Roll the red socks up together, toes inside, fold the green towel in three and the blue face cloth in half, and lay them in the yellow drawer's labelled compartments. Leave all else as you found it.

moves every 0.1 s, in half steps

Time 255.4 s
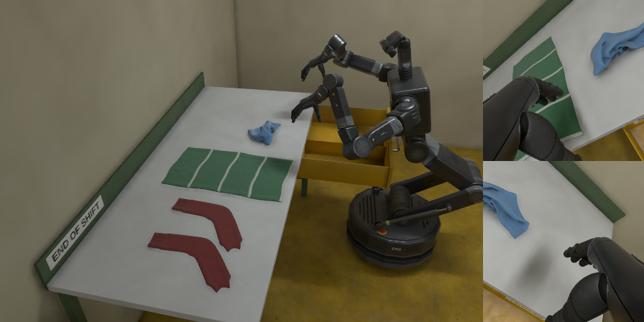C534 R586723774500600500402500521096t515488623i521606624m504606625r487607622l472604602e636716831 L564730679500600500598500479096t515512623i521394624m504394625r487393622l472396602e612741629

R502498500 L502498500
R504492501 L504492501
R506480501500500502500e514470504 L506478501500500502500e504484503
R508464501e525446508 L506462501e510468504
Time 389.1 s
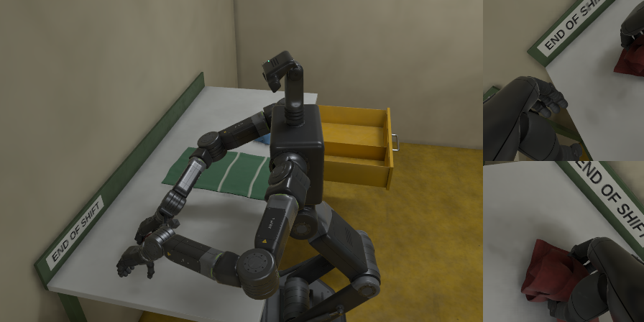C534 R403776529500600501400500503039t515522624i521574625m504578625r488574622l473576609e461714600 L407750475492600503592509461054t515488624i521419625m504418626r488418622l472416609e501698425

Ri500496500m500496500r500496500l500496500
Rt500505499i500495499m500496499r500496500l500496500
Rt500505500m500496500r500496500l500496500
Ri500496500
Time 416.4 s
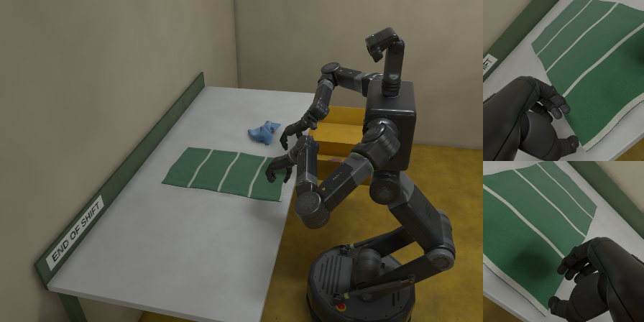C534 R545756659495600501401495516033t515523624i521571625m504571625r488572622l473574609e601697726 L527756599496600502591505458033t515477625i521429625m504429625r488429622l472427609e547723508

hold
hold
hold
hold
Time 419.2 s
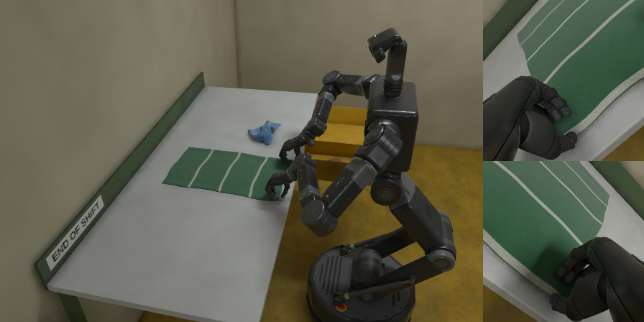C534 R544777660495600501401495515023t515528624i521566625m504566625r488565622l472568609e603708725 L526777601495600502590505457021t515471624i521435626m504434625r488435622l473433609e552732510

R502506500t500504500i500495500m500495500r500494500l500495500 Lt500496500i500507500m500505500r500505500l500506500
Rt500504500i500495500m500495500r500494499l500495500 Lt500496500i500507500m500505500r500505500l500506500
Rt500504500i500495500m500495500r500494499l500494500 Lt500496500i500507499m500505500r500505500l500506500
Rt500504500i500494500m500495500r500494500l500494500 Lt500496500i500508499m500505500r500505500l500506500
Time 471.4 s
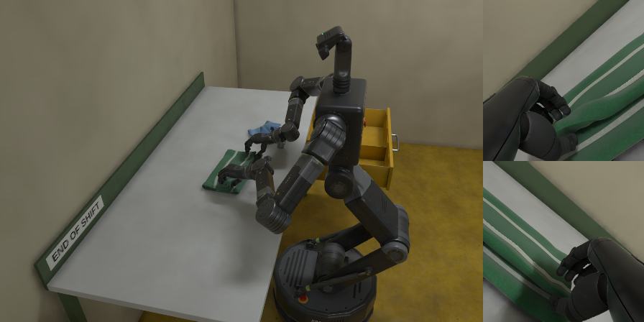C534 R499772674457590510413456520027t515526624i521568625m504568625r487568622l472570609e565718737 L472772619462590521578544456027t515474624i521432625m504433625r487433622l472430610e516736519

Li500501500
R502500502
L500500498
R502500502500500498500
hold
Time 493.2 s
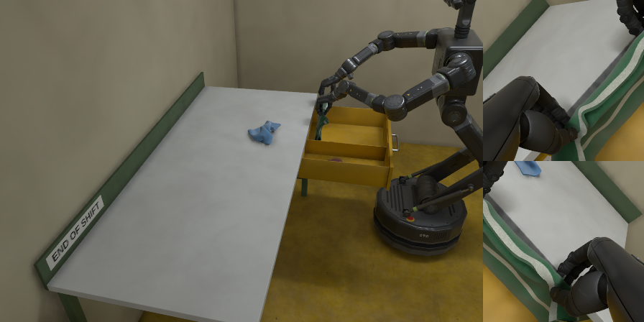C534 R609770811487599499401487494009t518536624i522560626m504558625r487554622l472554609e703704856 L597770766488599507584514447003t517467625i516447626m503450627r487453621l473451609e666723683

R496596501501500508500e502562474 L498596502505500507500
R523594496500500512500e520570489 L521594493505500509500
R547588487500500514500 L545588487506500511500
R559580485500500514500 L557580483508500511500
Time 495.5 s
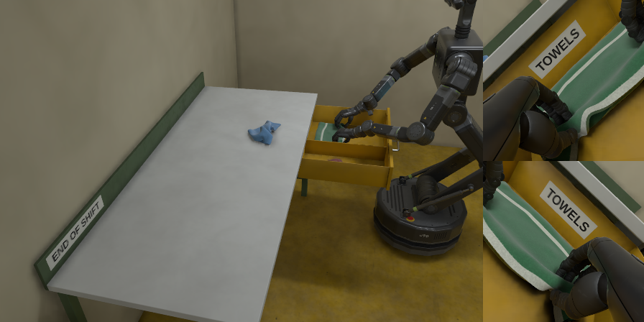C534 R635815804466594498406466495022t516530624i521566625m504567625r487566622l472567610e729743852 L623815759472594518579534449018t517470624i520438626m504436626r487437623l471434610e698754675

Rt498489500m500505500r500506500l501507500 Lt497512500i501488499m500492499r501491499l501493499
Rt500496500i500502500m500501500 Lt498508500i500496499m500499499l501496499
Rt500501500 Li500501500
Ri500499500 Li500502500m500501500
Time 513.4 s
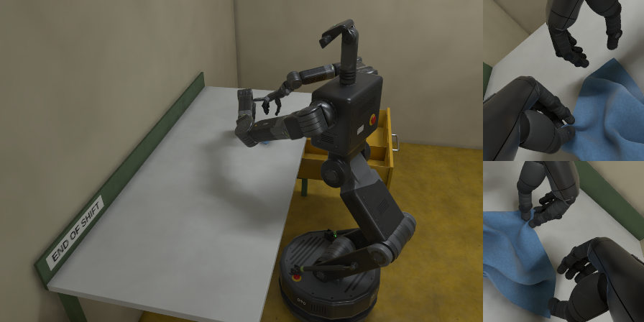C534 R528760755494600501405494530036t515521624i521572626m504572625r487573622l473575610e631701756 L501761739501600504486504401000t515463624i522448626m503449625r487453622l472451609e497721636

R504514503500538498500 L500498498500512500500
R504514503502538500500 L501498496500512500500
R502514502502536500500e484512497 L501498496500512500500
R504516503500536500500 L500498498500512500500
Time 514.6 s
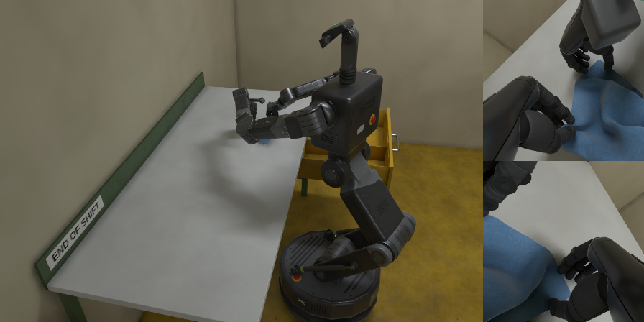C534 R529776758497600504448495585036t515521624i521572626m504572625r487573622l473575610e620714752 L501761739501600503467503405000t516463624i522448626m503450625r487453622l472451609e498719638

hold
hold
R500500498
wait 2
R500502498
Rt500505500i500494500m500495500r500495500l500497500
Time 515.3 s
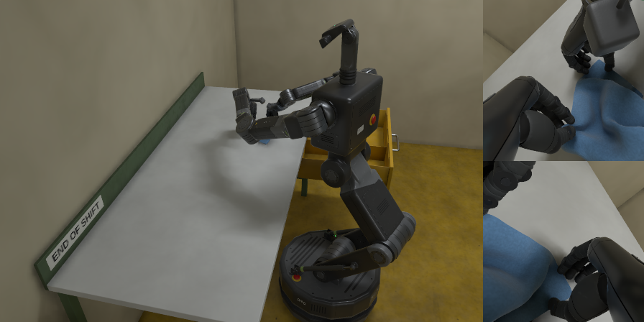C534 R529777758497600504449495586036t515521624i521572626m504572625r487573622l473575610e620714752 L501761739501600503468503405000t516463624i522448626m503450625r487453622l472451609e498719638

R500504498
Ri500494500m500495500r500495500l500497500
Rt501505500i500494500m500495500r500495500l500496500
Ri500494500m500495500r500495500l500495500
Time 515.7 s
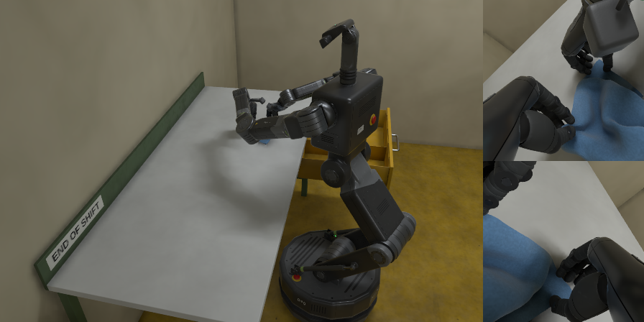C534 R529777757497600504449495586025t514525624i521565626m504566625r487567622l473571610e620714752 L501761739501600503468503405000t516463624i522448626m503450625r487453622l472451609e498719638

Rt501504500i500494500m500495500r500495500
Rt500505500i500494500m500495500r500495500l500494499
Ri500494500m500495500r500495500l500494499
Rt500505500i500493500m500494500r500494500l500494500
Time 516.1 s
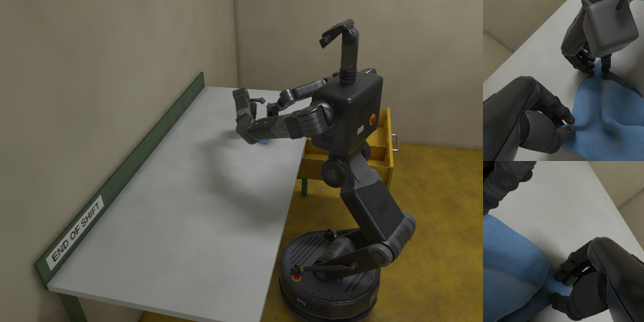C534 R529777758497600504449495586015t515529624i521558626m504560626r487560622l472564609e620714752 L501761739501600503468503405000t516463624i522448626m503450625r487453622l472451609e498719638

R502504498t500505500i500493500m500494500r500494500l500496500
Rt500505500i500493499m500494500r500494500l500496500
Rt500506500i500492498m500494499r500494500l500495500
Rt500506500m500493499r500494500l500495500
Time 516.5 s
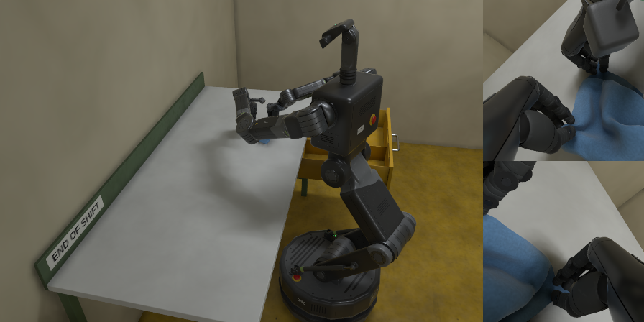C534 R529777758497600504449495586005t515533625i521551626m504554626r487553622l472558609e620714752 L501761739501600503468503405000t516463624i522448626m503450625r487453622l472451609e498719638

Rt500507500m500493499r500494500l500495500
R500506498t500502499m500493499l500495500
Rt501512497i500496499m501496498l500494500
R502506498t502521493i499491496m501494496
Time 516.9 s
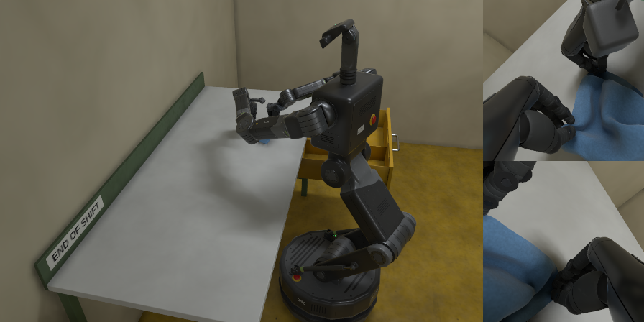C534 R529777758497600504449495586000t515535625i521547625m503550627r487547622l472552609e620714752 L501761739501600503468503405000t516463624i522448626m503450625r487453622l472451609e498719638

R502504498t502527490i498489495m501493495
hold
Rm501494497
hold
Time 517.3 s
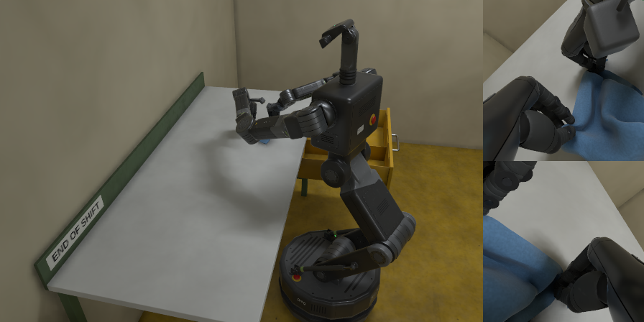C534 R529777758497600504449495586000t512539624i517546624m504547624r487547622l472549609e620715752 L501761739501600503468503405000t516463624i522448626m503450625r487453622l472451609e498719638

hold
hold
R502496498500496500500t505522491 L501496496
R502490498500488500500 L499492496502496500500
R504478501502478500500 L499488494504492501500
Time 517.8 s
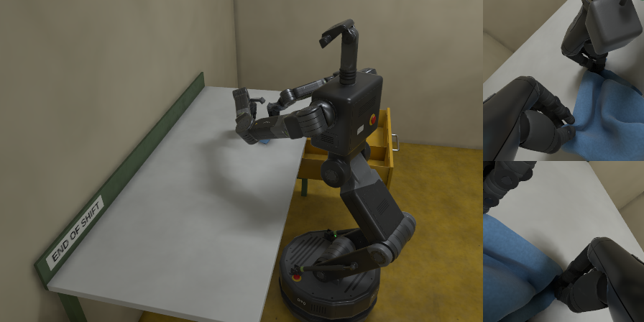C534 R529776758497600504446495584000t512539624i518546624m505546624r487547622l472549609e621714752 L501761739501600504468504405000t516463624i522448626m503450625r487453622l472451609e498719638

R502468502502470502500 L499484492504488501500
R502460502503464505500i502489495 L502482490504486499500
R502458502501464504500 L500482490504484499500
R502456502501462504500 L499484492504484499500
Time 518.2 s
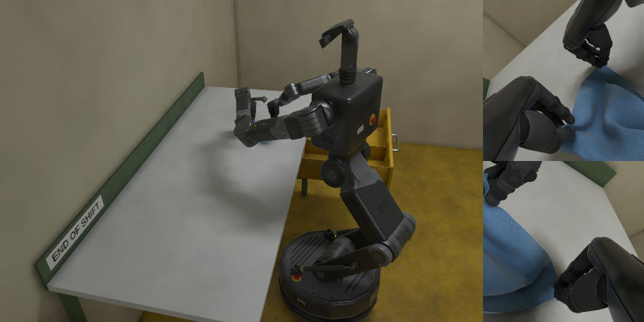C534 R530769759494600505428492569000t512539624i518546624m505547624r487547622l472549609e628709754 L501758737501600507478507403000t516463624i522448626m503449625r487453622l472451609e496721634

R501458504502462502500 L499484492506484501500e486498484
R503460505504462503500i502493497m500498499r500504500l500504500 L499482492506486501500e486498484
R503460505502462502500 L498480489504486499500
R504460503501462504500t504515495i502497499m500500499 L500482490504484499500
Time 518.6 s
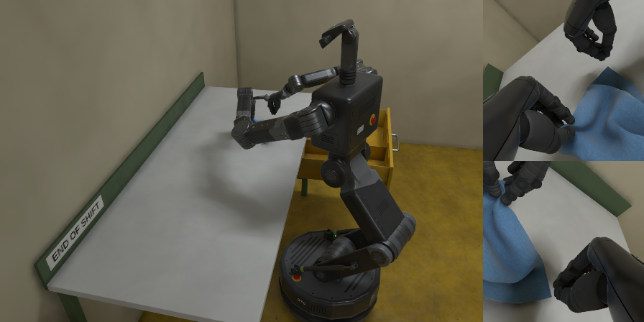C534 R530761760491600504412490546000t513540624i519548625m504548624r487550622l472552609e634703755 L501755736500599510489510401000t515463624i522448626m503449625r487453622l472451609e493721631

R501460504501462504500t502504499i502500500m499502501 L499482492504484499500
R501458504502464502500t502502499i501501500e514466504 L499480492504484499500
R497452506501466504500t501502499 L497474491504482501500
R489442508503472507500 L493460491506478501500
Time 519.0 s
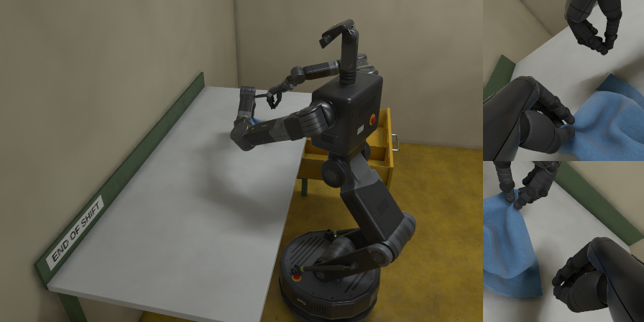C534 R530753761487599502403487522000t514540624i521550625m504550625r487551622l472553609e637696756 L500751735499599513501513401000t515463624i522448626m503449625r487453622l472451609e492721628

R478434511503478507500 L489444492506474501500
R468422511501484506500m501500499 L485426492508468501500
R463416514501488506500i500498499 L483418491508464503500
R461412516501490508500 L483412493508464503500
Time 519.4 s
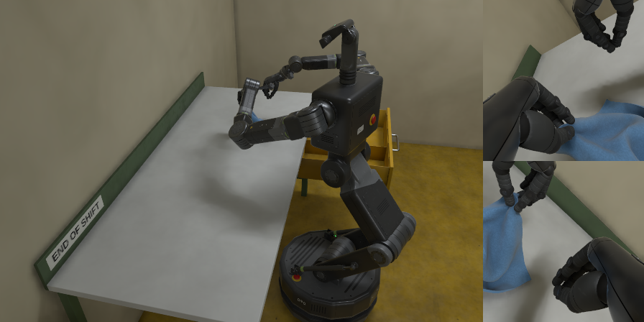C534 R524738764482598502402482509000t514540624i521550625m504550625r487551622l472553609e634692757 L497737734495598518523518404000t515463624i522448626m503449625r487453622l472451609e490718628

R459410516501490508500t501503499m500499500e463472504 L483410493508464503500
R459412518501492508500 L483412495508464503500
R457412517501492506500 L480414497506466503500
R452422521501494504500 L469422503504472501500e502450529
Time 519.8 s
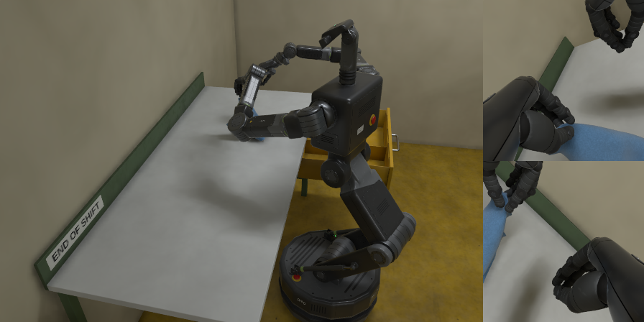C534 R515720768477597500403477503000t514540624i522550625m504550625r487551622l472553609e626687757 L493719734488597520545524414000t514462624i522448626m503448625r487453622l472451609e490711633

R448432522502496502500i499498500 L460432512502480500500e500448524
R454454519 L461452514500490500500
R465472515 L470472511
R483484507500500500500 L483486505
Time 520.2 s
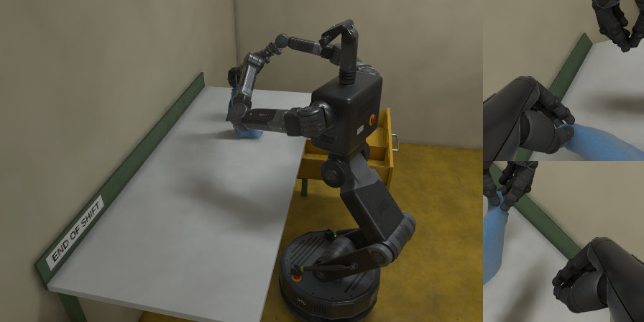C534 R505710773476597500403476501000t514540624i521550626m504550625r487551622l472553609e614684756 L485709737486597520554524419000t514462624i522448626m503448625r487453622l472451609e490703637

hold
Ri500498499
hold
hold
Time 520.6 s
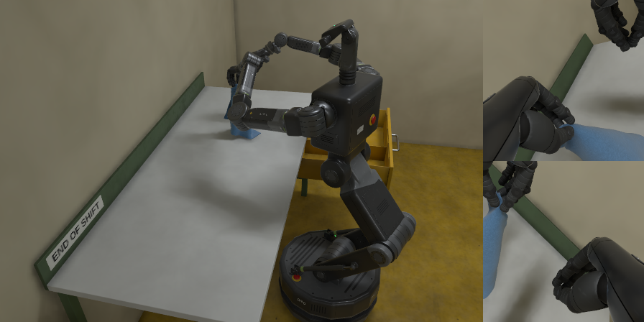C534 R505709773476597500403476501000t514540624i521550625m504550625r487551622l472553609e613683756 L485709737486597520553524419000t514462624i522448626m503448625r487453622l472451609e490702637

L498498498
hold
R498498498
hold
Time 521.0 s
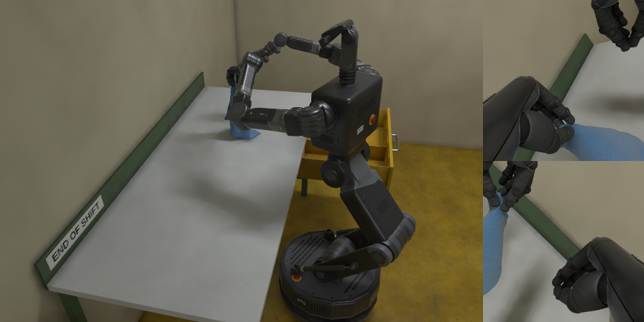C534 R504709773476597500403476501000t514540624i521550625m504550625r487551622l472553609e613683756 L484709737486597520553524419000t514462624i522448626m503448625r487453622l472451609e490702637

hold
R501498496
hold
hold
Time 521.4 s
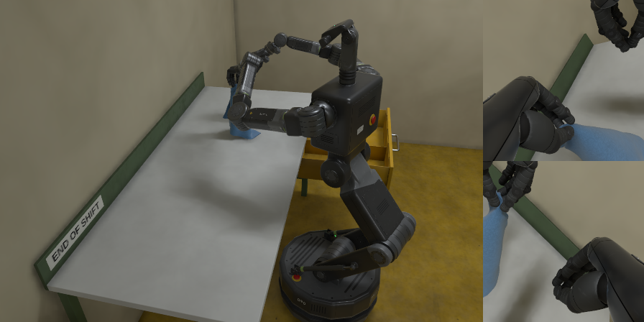C534 R504709773476597500403476501000t514540624i521550625m504550625r487551622l472553609e613684756 L485709737486597520553524419000t514462624i522448626m503448625r487453622l472451609e490702637

hold
hold
hold
hold
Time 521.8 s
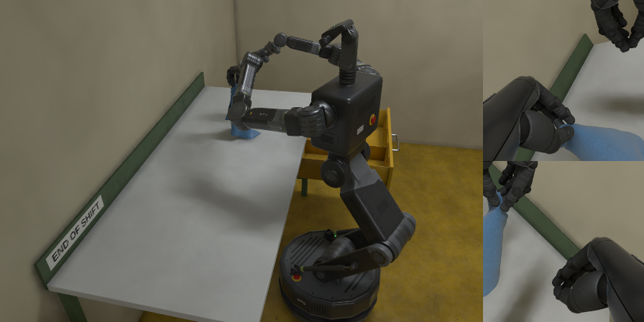C534 R504709773476597500403476501000t514540624i521550625m504550625r487551622l472553609e613684756 L485709737486597520553524419000t514462624i522448626m503448625r487453622l472451609e490702637

hold
hold
hold
hold
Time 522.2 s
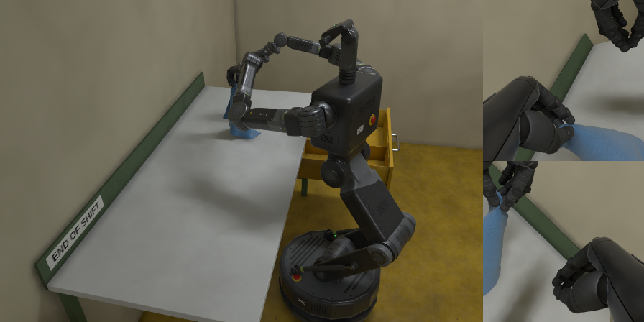C534 R504709773476597500403476501000t514540624i521550625m504550625r487551622l472553609e613684756 L485709737486597520553524419000t514462624i522448626m503448625r487453622l472451609e490702637

hold
hold
hold
hold
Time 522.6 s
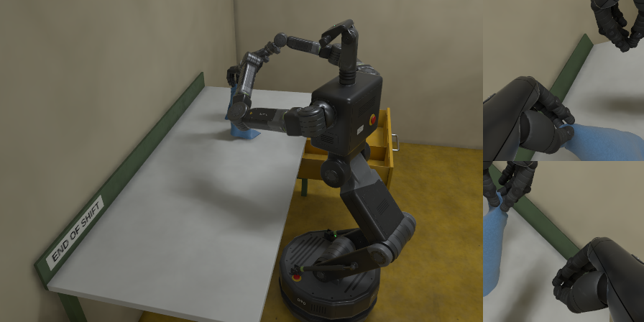C534 R504709773476597500403476501000t514540624i521550625m504550625r487551622l472553609e613684756 L485709737486597520553524419000t514462624i522448626m503448625r487453622l472451609e490702637

R505504497500498498500 L508508489
R509514497501494496500t501498500i500504500m500506500r500505500l500505501 L519520481498504498500
R514528498501490494500t501488501i501518502m500517502r500515501l499512501 L534542467496508497500
R516538499501488492500t501481501i501520501m500520501r500519500l500519500 L543554456496512497500
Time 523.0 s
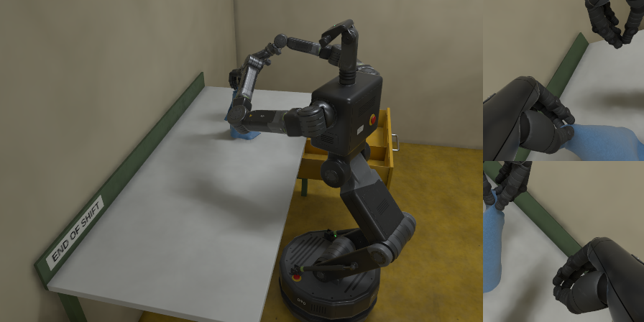C534 R506712774478598500402478497002t515538624i521555626m504555625r487556622l472558610e613685756 L488713734487597519551523417000t514462624i522448626m503448625r487453622l472451609e489706635

R518546499502486490500t500483501i500518500m500514500r501514499l500514500 L549564449496512497500
R517542497502486490500i499510499m500510499r500510499l501509499 L551562449497512495500
R513540494501488492500l501506499 L550560451496512497500
R511536496501488494500 L550558451496510497500
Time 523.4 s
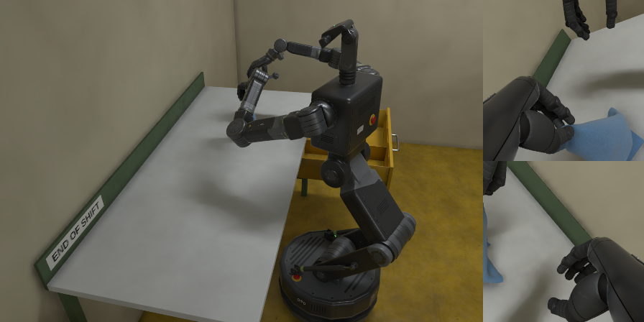C534 R510722774485599499402485488036t515521625i521573626m504572625r487572622l472573609e613689756 L499727724491598518544520413000t514462624i522448626m503448625r487453622l472451609e489717626

R511538494501486494500 L550556451496510497500e500536464
R509538491501486494500l500501500 L552556452496510497500e500534464
R507538491501488494500e492508499 L550552451496508499500e503532466
R506536489501488494500 L550548451496508497500
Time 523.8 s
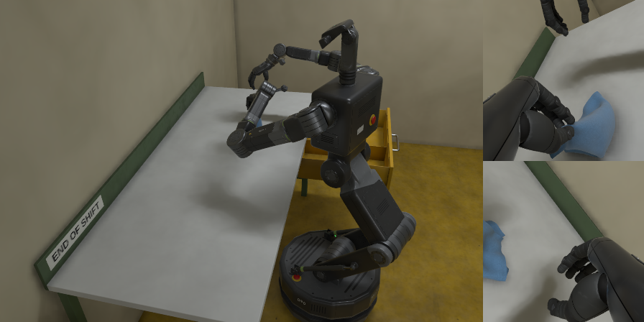C534 R512731773489599498403489478038t515521625i521574626m504573625r487573622l472576609e612692756 L510739714493598516539518409000t514462624i522448626m503448625r487453622l472451609e489725619

R504536488503488494500 L550544451496508497500
R503538484501488494500 L548544453496506499500
R503536484501488496500 L546540455496506499500
R500532486503488496500 L543536456496506497500
